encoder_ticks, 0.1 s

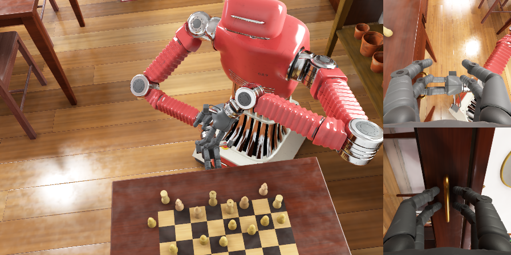R joints 71 30 -87 123 143 50 -95, 560 91 28, 76 65 0, 0 0 100, 24, tips 18 -22 147, 18 19 147, -18 18 147, -18 -20 147. L joints 132 41 -90 133 -100 61 -42, 509 6 162, 40 -50 -77, -78 -63 0, 57, tips 18 36 147, 18 -37 146, -18 -36 146, -18 36 146. Torso joints 111. Camera 1053 409 1172, -45 -36 -82, -57 82 -6
2855,2385,1057,3442,3670,2615,969,24,18,-22,147,18,19,147,-18,18,147,-18,-20,147,3549,2515,1028,3556,915,2738,1571,57,18,36,147,18,-37,146,-18,-36,146,-18,36,146,111

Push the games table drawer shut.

2865,2362,1063,3405,3678,2602,974,29,18,-26,148,18,18,147,-18,18,147,-18,-27,149,3547,2517,1028,3555,916,2736,1568,57,18,36,147,18,-37,146,-18,-36,146,-18,36,146,111
